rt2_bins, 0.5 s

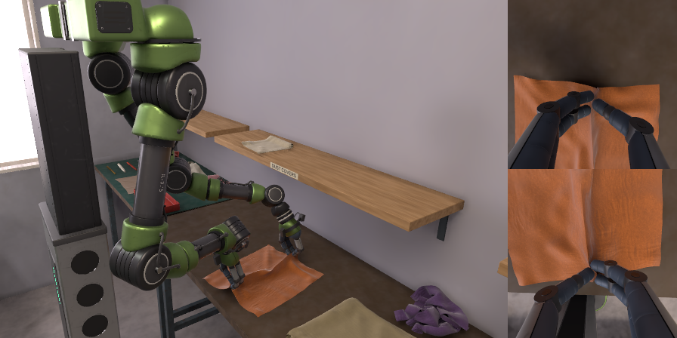R 318 -73 831, 20 -2 -98, 14 -99 4, 0, tips 0 -6 143, 12 6 146, -12 10 145. L 596 -34 832, 22 8 -97, 14 -99 -5, 0, tips 0 9 143, 12 -6 145, -12 -8 145. Base. Camera -238 -1025 1607, 52 79 -33, 83 -55 0

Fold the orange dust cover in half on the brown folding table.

0 113 135 158 135 126 105 255 128 128 128 128 128 128 128 128 128 115 109 157 122 113 103 255 128 128 128 128 128 128 128 128 128 128 128 128
